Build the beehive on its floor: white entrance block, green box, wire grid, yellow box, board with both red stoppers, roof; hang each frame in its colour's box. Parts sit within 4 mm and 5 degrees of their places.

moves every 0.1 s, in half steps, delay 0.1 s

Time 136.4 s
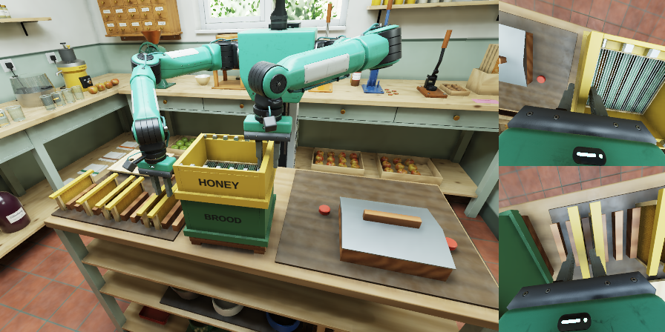C532 R426626412499600496404500527030e401544501 L507587392500600500402500521030e588524441

R500510502
hold
R502498502500500500470
hold
hold
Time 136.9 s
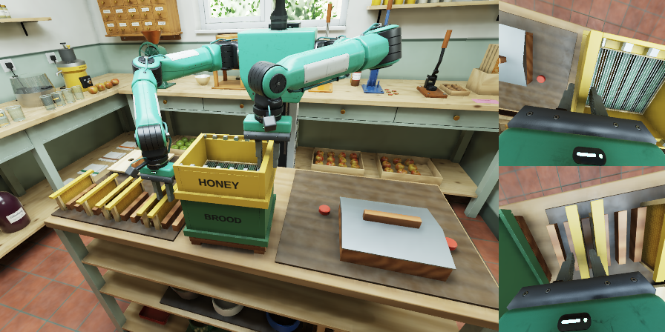C532 R426629412499600496404500527020e401545501 L507587393499600500402499521030e588524441

hold
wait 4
R502496502 L504498502
hold
L504498504
R502496502 L502498504
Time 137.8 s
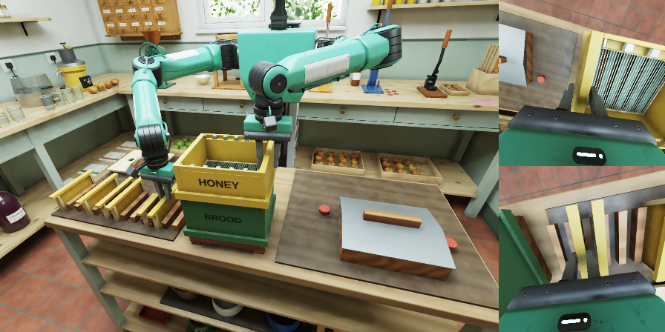C532 R426629412499600496404500527017e402545501 L508587393499600500402499521030e588524441

hold
R502496502
R502486502 L502488502
R502470502 L502472502
R502442504 L502444504
R504418504 L502420504
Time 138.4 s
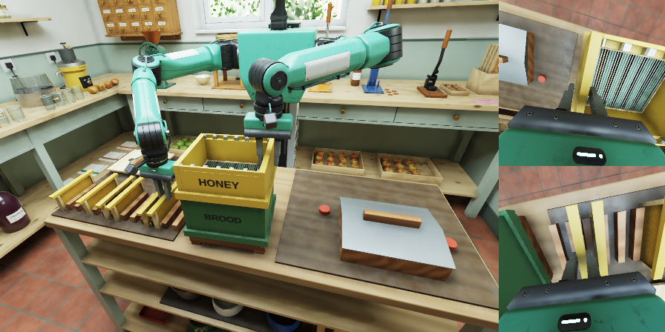C532 R426624412499600496404500527017e401541501 L508583393500600500402500521030e588521442

R508402501 L508420505498508500500
R516400499 L515434507498514500522
R526400496 L525464510500522500500
R534402493e521452488 L531490511500528500500
R538406493500498500500 L535508511498532502500
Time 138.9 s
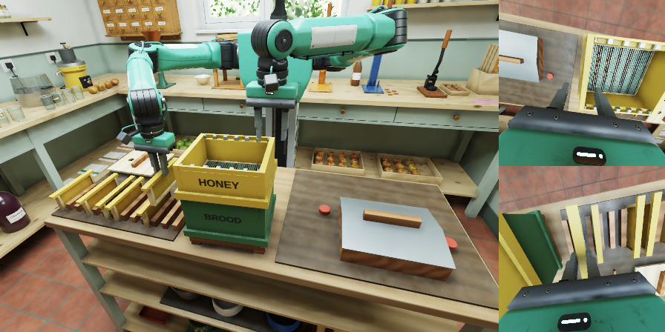C532 R430598411499600495404500527017e402528502 L511567394500600499406500533052e593515443

R540406493 L537514513498534502500
R542406492 L537516513498534500500
R542404492 L535516513498532500500
R540406493500498500500 L535522513498532502500
R540408493 L535526513498534502500
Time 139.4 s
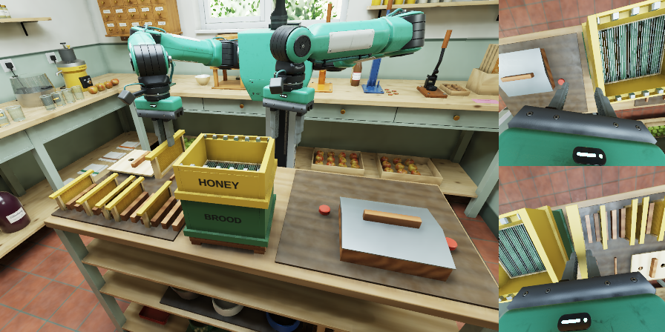C532 R441572409499600496403500526017e409516499 L521571397498600497421500561052e606518444

R538422495 L535532513500534500500
R532440495 L533540513500532500500
R542468492500498500500 L533548511498532502500
R561488487 L535552513498532502500e534528503
R579498481500498500500 L535554513500532502500e533524505
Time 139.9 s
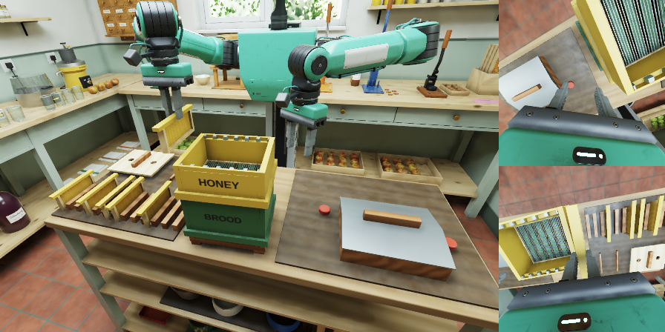C532 R452557406499600496403500524017e418511494 L530583400495600497445500583052e617525445

R592498478500498500500 L535556513500532502500
R598498478500498500500 L533556513498532502500
R599498480 L533556515498534502500
R597498480498498500500 L533554513500534502500
R595498480498496500500 L533556513500532502500
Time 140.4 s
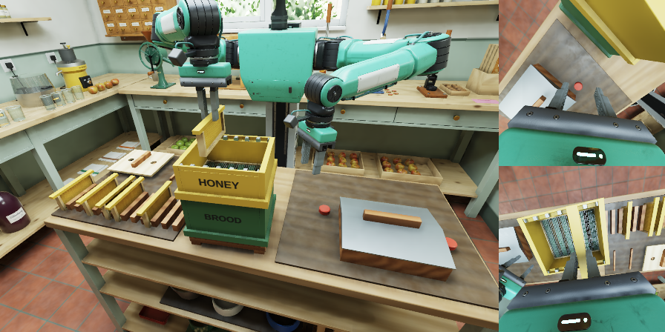C532 R478557399499600496403500523017e438511484 L540599403493600498474500597052e627533447

R593498480 L533556513498532502500
R587498481500498500500 L531556515498532502500
R567498486 L533556515500532502500
R542498494498498498500 L531556513500534502500
R516498499 L529554514500532500500
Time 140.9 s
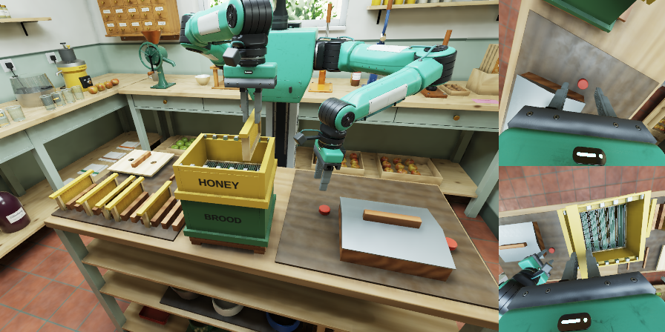C532 R501557394499600496402499521017e459513479 L550616406491600501505500600052e635541450

R502498502 L527552514500530500500
R500498504500500500500 L521538510500522502500e513514507
L515524509500514502500
L508510505500508500500
hold
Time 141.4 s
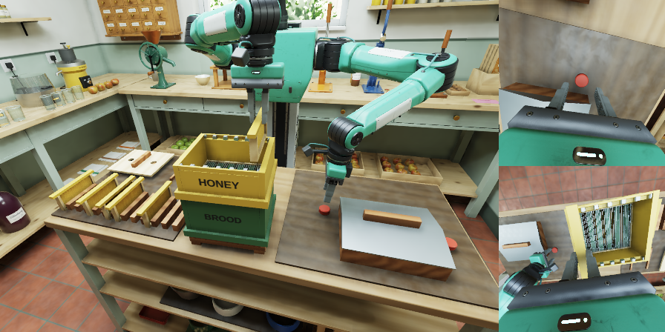C532 R503557393499600496402500520017e460513479 L556627408490599503527500596052e638545452

hold
L498498502
hold
R496498504
R495498506 L496498502
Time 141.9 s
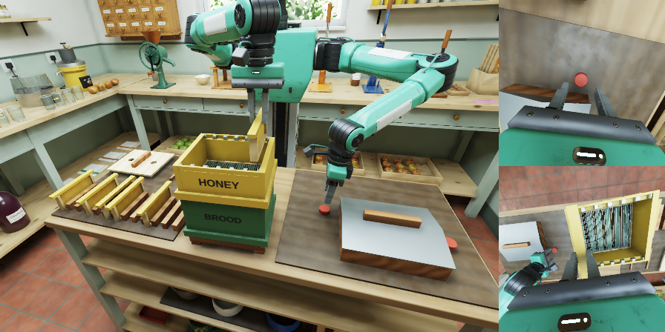C532 R503557393499600496402500520017e460513479 L556627408490599503527500596052e638545452

hold
hold
hold
hold
R501514508
R501534508
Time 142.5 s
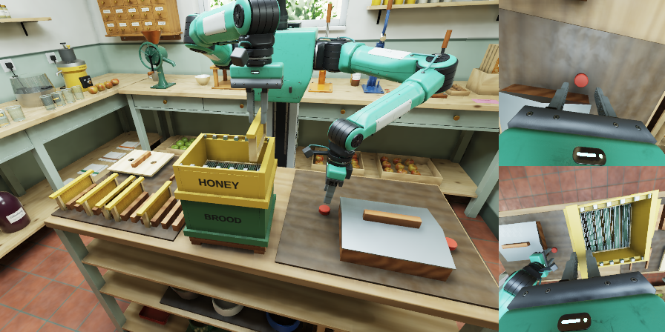C532 R502557394499600496402500520017e459514479 L556627408490599503527500596052e638545452

R499558506e494524495
R498574504
R498562504
R498538504
R498518504
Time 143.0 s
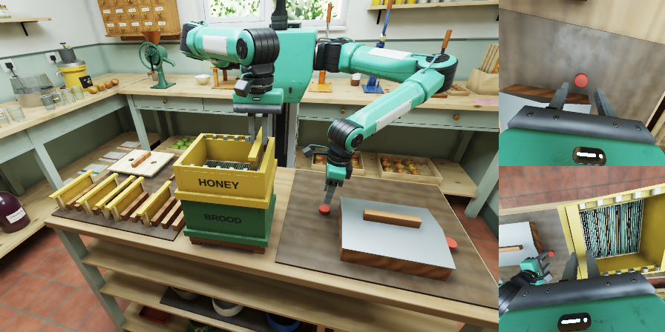C532 R503573394499600496402500520017e455520478 L556627408490599503527500596052e638545452

R498506504
hold
hold
hold
R498502504
R498506504
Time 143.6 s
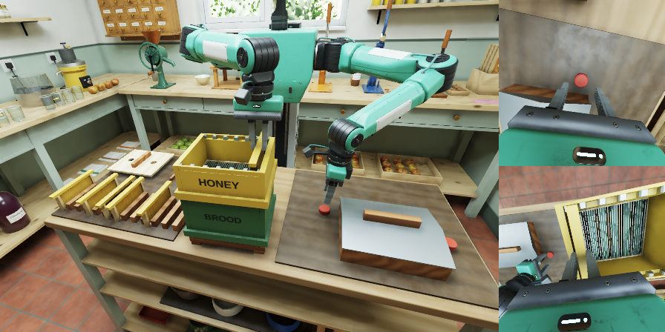C532 R503575394499600496402500520017e455520478 L556627408490599503527500596052e638545452

R498506504
hold
hold
hold
R498498504500500500510
R496498504500500500505
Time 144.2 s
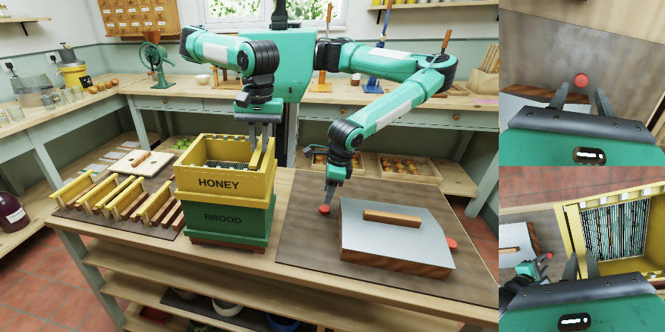C532 R503577394499600496402500520017e455521477 L556627408490599503527500596052e638545452

hold
hold
R498490504
R496476504
R483464507500500500508
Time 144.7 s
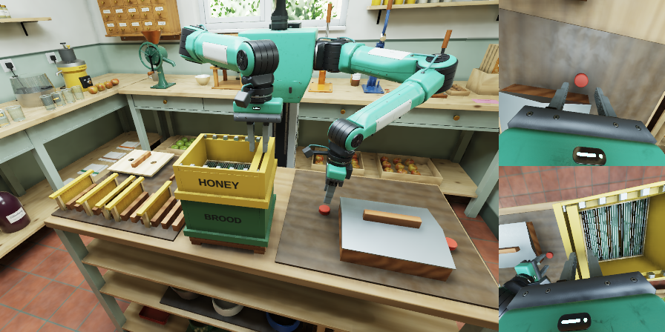C532 R502575394499600496402500520022e455520478 L556627408490599503527500596052e638545452

R457460514
R430472522500502500500
R408492526
R398502527502502498500
R396506529
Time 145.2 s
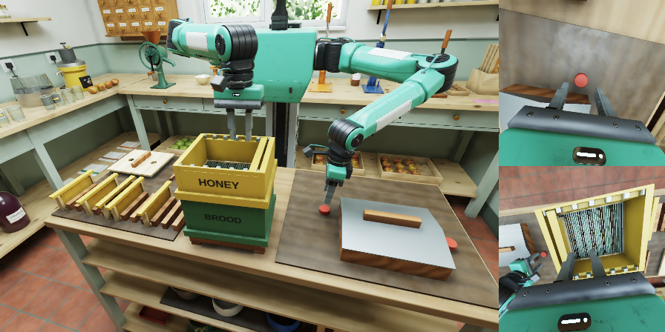C532 R485570398499600496402500521030e437516483 L556627408490599503527500596052e638545452

R398506529502502500500
R398504529502504500500
R398504529502504500500
R396506529
R404510526502502500500
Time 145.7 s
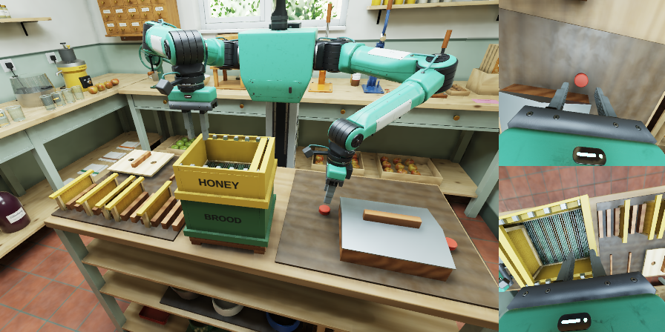C532 R457571405500600497403500524030e416517493 L556627408490599503527500596052e638545452

R418516523
R435534517
R445558515500502500500e473528512
R449578514502502500500e477536510
R447586516e477542510
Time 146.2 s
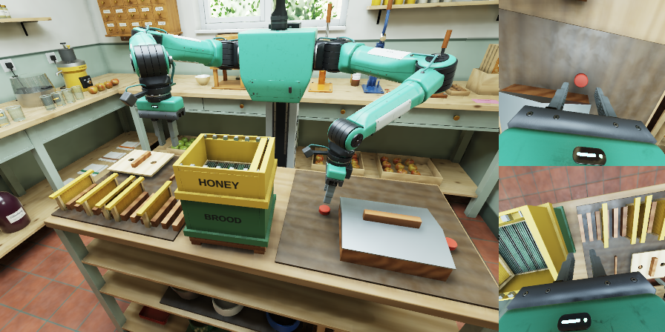C532 R437582410500600498403500525030e405523500 L556627408490599503527500596052e638545452

R445586517500502500500
R443586517
R445586517
R447584514500502500500
R459568511
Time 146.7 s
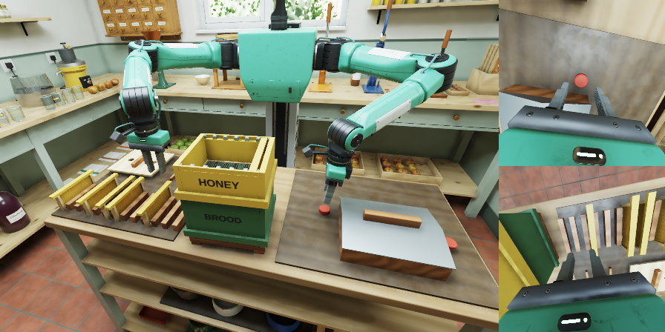C532 R422607413500600499403500526030e398535504 L556627408490599503527500596052e638545452

R473544508
R485522507
R492508505
R498502502
hold
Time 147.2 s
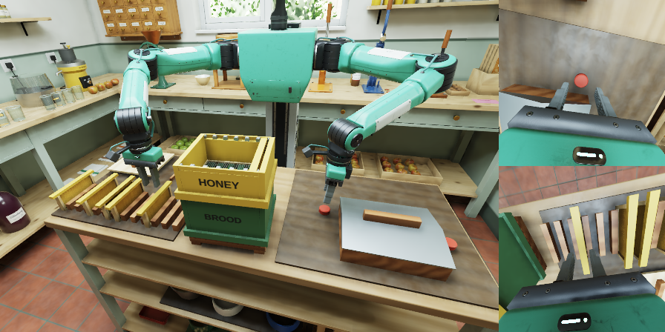C532 R416616415500600499404500527030e397539505 L556627408490599503527500596052e638545452

hold
hold
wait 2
R502496502
hold
R502498502
